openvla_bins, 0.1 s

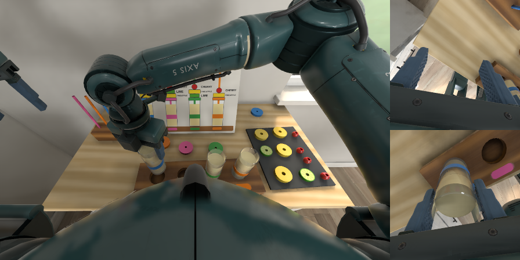R -122 61 358, 1 64 77, 96 20 -18, 53. L -413 -48 303, 0 65 76, 91 -32 28, 72. Base. Head 0 50. Camera 471, 0 -64 -77

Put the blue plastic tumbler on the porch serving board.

127 132 128 128 128 128 104 128 128 128 128 128 128 167 128 128 128 128 128
